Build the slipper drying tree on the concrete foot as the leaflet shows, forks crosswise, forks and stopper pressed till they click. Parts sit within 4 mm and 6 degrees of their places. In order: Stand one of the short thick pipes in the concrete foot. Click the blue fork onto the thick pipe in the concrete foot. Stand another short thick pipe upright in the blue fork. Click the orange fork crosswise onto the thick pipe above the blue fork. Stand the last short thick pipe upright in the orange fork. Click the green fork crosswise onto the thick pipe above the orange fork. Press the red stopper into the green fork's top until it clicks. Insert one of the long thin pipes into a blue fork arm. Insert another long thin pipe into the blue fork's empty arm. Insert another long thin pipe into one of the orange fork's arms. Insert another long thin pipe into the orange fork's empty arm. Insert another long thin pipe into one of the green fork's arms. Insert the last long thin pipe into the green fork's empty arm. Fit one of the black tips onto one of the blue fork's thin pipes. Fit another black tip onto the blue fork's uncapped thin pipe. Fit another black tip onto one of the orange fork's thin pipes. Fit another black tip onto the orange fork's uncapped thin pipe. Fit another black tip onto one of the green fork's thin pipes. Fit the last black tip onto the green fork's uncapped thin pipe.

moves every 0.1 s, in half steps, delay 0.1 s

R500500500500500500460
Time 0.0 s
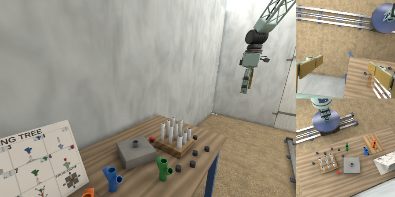C516 R664551477500600500435500424176e668385391

R494502497500500500460
R483504492500500500460
R464510483500502500460
R443516474500506500460
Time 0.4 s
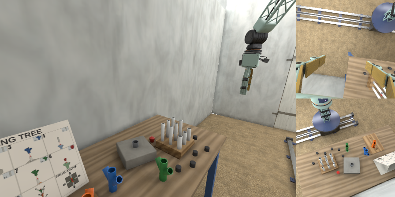C516 R660552476500600500435500424148e666385391

R422524466500512500460
R404528459500516500460
R397528456500518500460
R397528454500520500460
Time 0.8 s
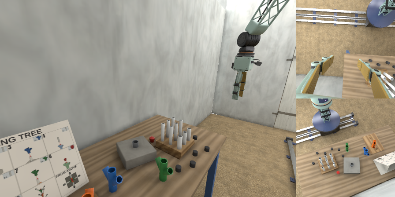C516 R642557468501600500427501432090e654385389

R397530454500520502460
R399530455500520502471
R399530455498520502500
R397528454498520502500
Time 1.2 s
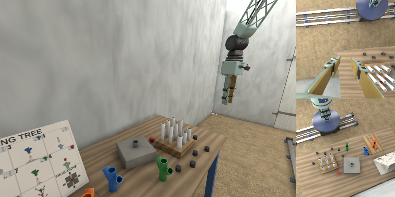C516 R621563458501600501418501443047e640386387

R397528456499520504500
R397528454499522504500
R397530454499522504500
R397532454500520502500
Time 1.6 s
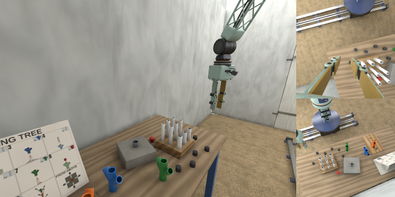C516 R600569449501600501410501457047e625389385

R399532455500520502500
R399532457499520504500
R399534457499520504500
R399536455499520504500
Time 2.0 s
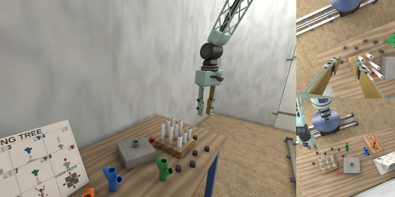C516 R579576440501600501404501471047e610394382

R399540455500520502500
R401542457499520504500
R403548457499520504500
R406552460499518504500
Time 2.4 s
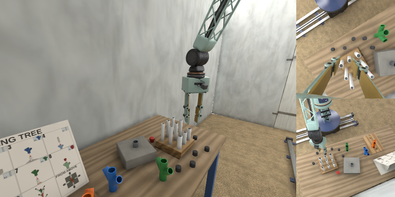C516 R559585431501600500401501485047e595401378

R424558466499514504500
R447566477499508504500
R471568488
R488566496
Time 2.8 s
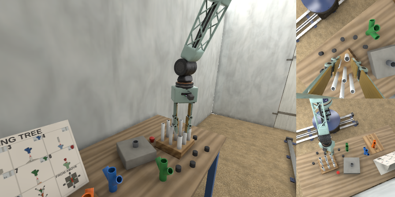C516 R547598425501600500400501492047e584412378

R500556500
R502546502
R502532500
R500518500
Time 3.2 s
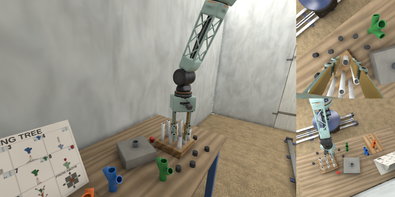C516 R546608425500600499400500492047e582420381

R500508500
R500502500
hold
hold
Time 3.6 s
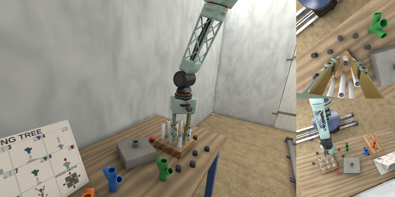C516 R547609425500600500400500492047e582420382

R500500500500500500460
R500500500500500500460
R500500500500500500460
hold
R500500500500500500465
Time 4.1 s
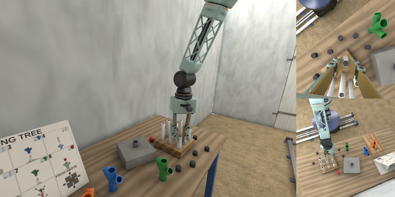C516 R547609425500600500400500492026e582420382

hold
hold
hold
R500488500
R500474500
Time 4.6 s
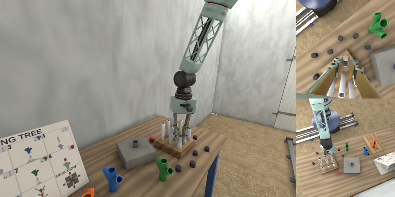C516 R547608425500600500400500492026e582420381

R500452500
R494438499
R472424498498502498500
R446422497498504498500
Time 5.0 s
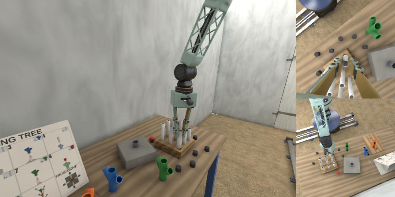C516 R545596425499600500400499493026e584411377

R418432495498504498500
R400446493500504498500
R388460493500506500500
R386466491500506500500
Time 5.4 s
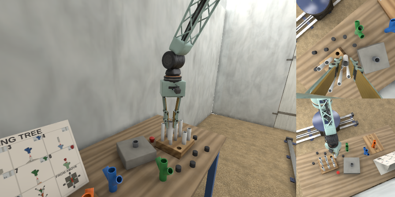C516 R526584424501600500400501496026e576409369

R384472493500504502500
R382478493502504502500
R382486493501506504500
R384492493501506504500
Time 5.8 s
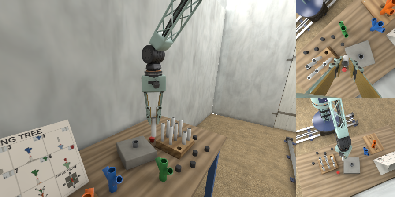C516 R502579422502600500400502500026e566416363

R396506492501504504500
R412518493
R442530496501502504500
R468532500
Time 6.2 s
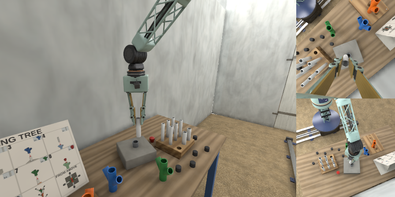C516 R484581421503600500400503502026e557428361

R488526500
R496516499
hold
hold
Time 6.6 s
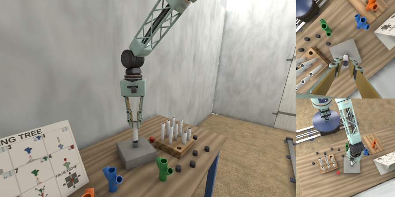C516 R483585421501600500400501503026e556430361

hold
hold
R500508500
R500514500
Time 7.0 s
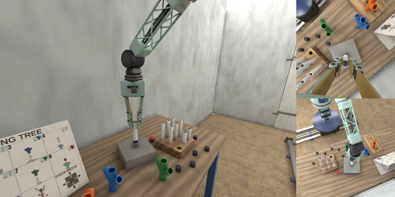C516 R483585421501600500400501503026e556430361

R500518500
R500516500
R500522500
R500528500
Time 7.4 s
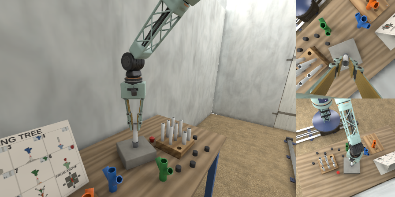C516 R482589421501600500400501503026e555433362

R500532500
R500530500
R500524500
R500514500
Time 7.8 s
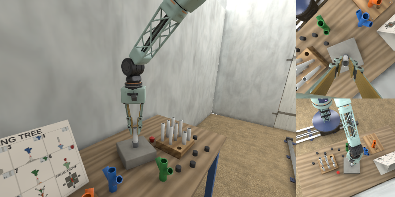C516 R482595421501600500400501503026e554437363

R500506500
hold
hold
R500502500500500500528
hold
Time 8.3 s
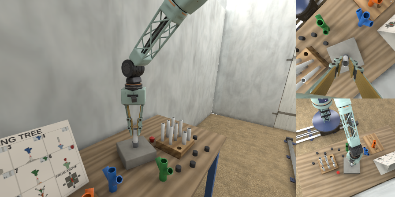C516 R482596421501600500400501503026e553438363

hold
hold
hold
hold
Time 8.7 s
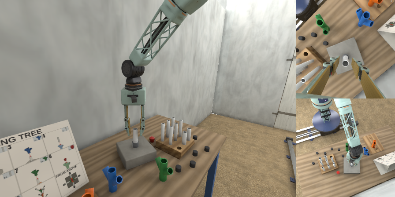C516 R482596421501600500400501503054e553438363

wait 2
R500490500
R500476500
R499452496
R495438489500496500506
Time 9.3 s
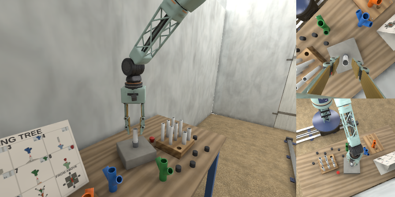C516 R482592421501600500400501503054e554434362

R488438466500484500500
R481456443500472500500
R475480426498466498500
R472494420498462498500
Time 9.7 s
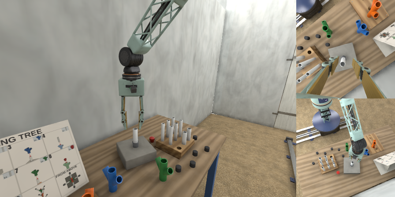C516 R479582410500600500401500486060e554424355

R470506417498462498500
R471510415498462500500
R470514417498462500500
R472518418498462500500
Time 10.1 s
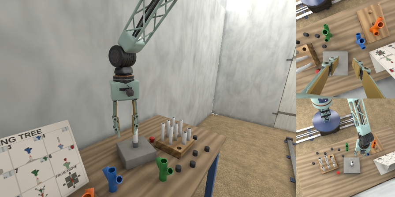C516 R473584393500600500409501459060e548422345

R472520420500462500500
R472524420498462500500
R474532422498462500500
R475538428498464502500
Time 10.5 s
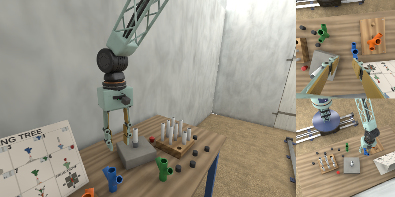C516 R467589377501600501423501436060e542423336

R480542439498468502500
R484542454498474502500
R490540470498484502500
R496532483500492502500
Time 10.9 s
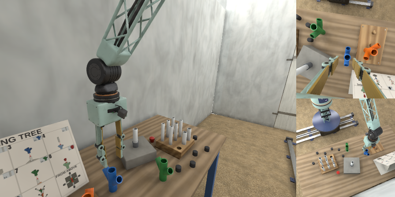C516 R464598367500600500437500422060e538428331

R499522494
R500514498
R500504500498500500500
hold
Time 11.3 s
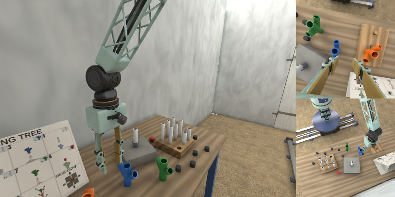C516 R464601366500600500438500422060e537430331

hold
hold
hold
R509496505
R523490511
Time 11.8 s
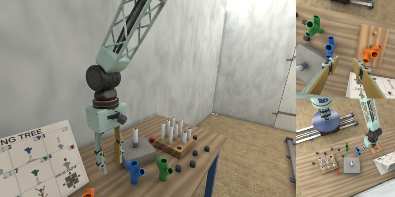C516 R464601366500600500438500422060e537430331

R544480520
R559476528
R567486531
R565500531
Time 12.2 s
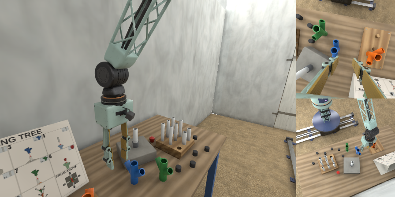C516 R473597370499600500438500422060e543422336

R546518522
R521526511500500498500
R506524503
R502516500
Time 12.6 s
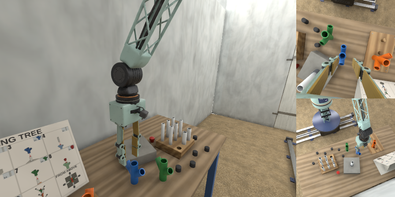C516 R481601374499600500438499422060e544423339

hold
hold
hold
hold
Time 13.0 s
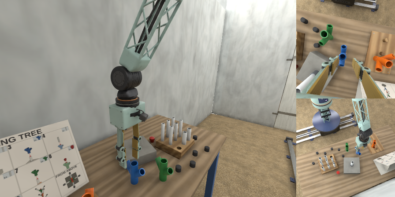C516 R481602374500600500438500422060e544423339

R506496503
R514492504
R521490507
R523494507500498500500
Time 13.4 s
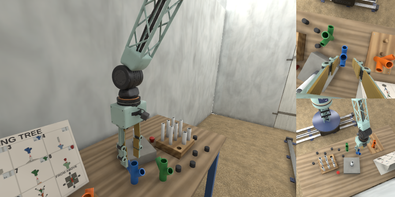C516 R484601375500600500438500422060e545421340

R515500506
R506504503
hold
hold
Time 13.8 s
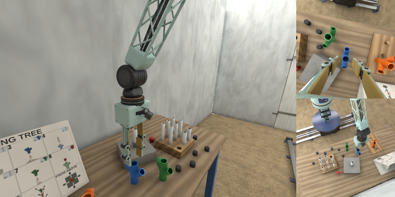C516 R486601376500600500439500421060e546421341

hold
R500508500
R500518500
R500532500
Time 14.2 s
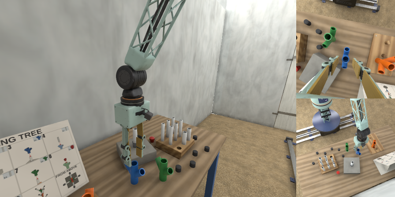C516 R486602376500600500439500421060e546422341

R500542500
R500544500
R500538500
R500524500
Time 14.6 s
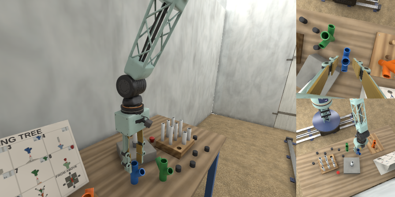C516 R486611376500600500439500421060e543429342

R500516500
hold
hold
R500500500500500500460
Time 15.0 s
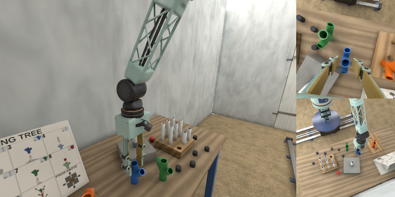C516 R486613376500600500439500421060e543430343

R500500500500500500460
R500500500500500500460
R500498500500500500460
R500500500500500500464
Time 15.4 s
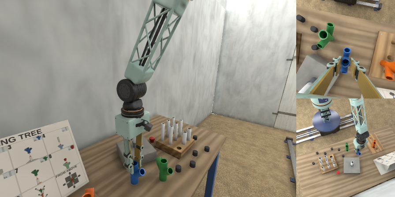C516 R486613376500600500439500421035e543430343

hold
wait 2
R500488500
R500474500
R500450502500498500500
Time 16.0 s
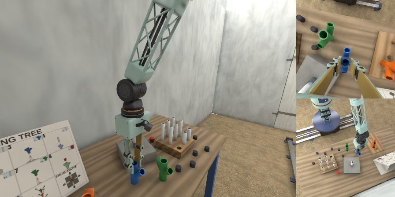C516 R486611376500600500439500421035e543428342

R499436506500494500500
R500426516500482498500
R498430528498470498500
R497436538498464498500
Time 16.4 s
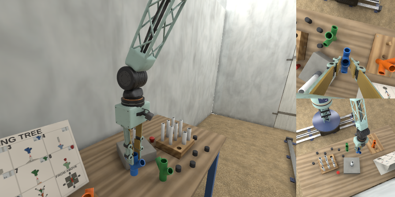C516 R486598378499600501446500416035e548418341

R496440544498462498500
R496442548500460500500
R496446550500460500500
R497448552500460500500
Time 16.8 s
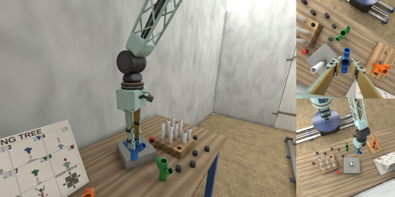C516 R485586387500600500472500404035e553414345

R497450554502460500500
R497450556502460500500
R495452556502462500500
R496454558500462498500
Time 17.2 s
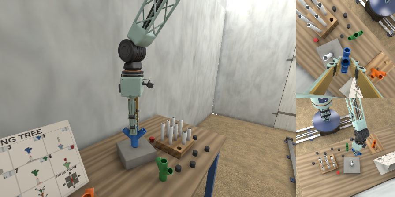C516 R484575398500600500500500400035e557412348

R496456558500460500500
R494458560502460500500
R496460562502462500500
R496472560502466500500
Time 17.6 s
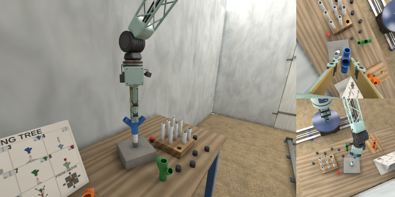C516 R483566410500600500529500404035e560413353

R495486554502470500500
R495508540502480500500
R499522526502488500500
R500524514
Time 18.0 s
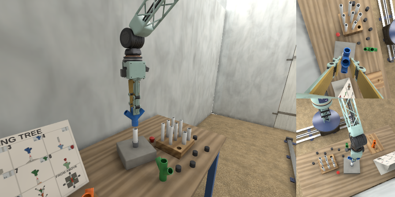C516 R483565420501600499546499411035e560418358

R499512504
hold
hold
hold
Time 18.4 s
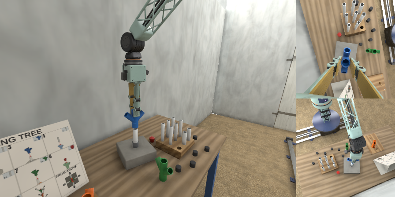C516 R482567421501600501547500412035e559419358

hold
R500508500
R502514502
R502518502
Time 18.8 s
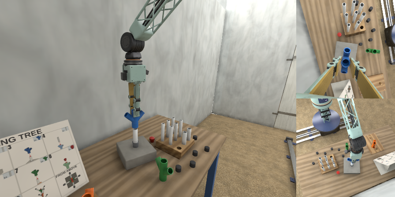C516 R483568421501600500547500412035e559420359

R500518500
R498522500500500502500
R500530500
R500532500
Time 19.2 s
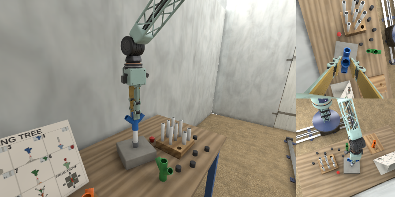C516 R483573421500600500547500412035e558422360

R500532500
R500524500
R500516500
R500510500
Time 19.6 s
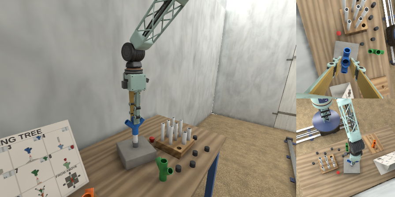C516 R483578421500600500547500412035e557425360

hold
R500506500
R500502500
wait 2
R500502500500500500517
hold
